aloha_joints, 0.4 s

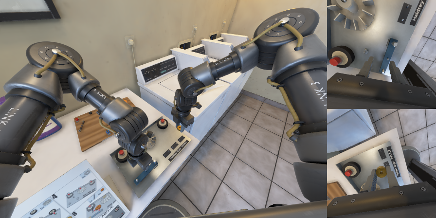R joints 116 13 -127 112 -52 13 -116, 478 -129 131, 0 1 -100, -86 -51 0, 27. L joints 106 1 -119 133 -58 -6 -11, 330 73 78, 0 0 -100, -73 -69 0, 45. Torso joints 773. Base. Camera 131 -9 613, 72 -6 -69, -9 -100 0
[1.849, 0.021, -2.076, 2.317, -1.009, -0.113, -0.192, 0.41, 2.022, 0.224, -2.220, 1.947, -0.914, 0.226, -2.024, 0.25, 0.773, 0.000, 0.000, 0.000]

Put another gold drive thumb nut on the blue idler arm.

[1.945, 0.294, -2.135, 2.187, -1.000, 0.048, -0.325, 0.41, 2.024, 0.225, -2.219, 1.949, -0.914, 0.227, -2.024, 0.19, 0.773, 0.000, 0.000, 0.000]
